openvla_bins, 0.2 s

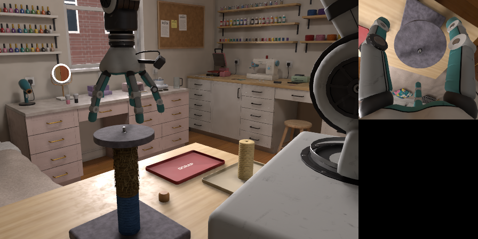R -135 -25 735, -1 96 27, -97 5 -23, 158, tips 0 -90 147, 85 -28 147, 53 73 147, -53 73 147, -85 -28 147. Camera 519, -1 -97 -25

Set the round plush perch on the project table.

127 129 126 127 128 127 255 128 128 128 128 128 128 128 128 128 128 128 128 128 128 128
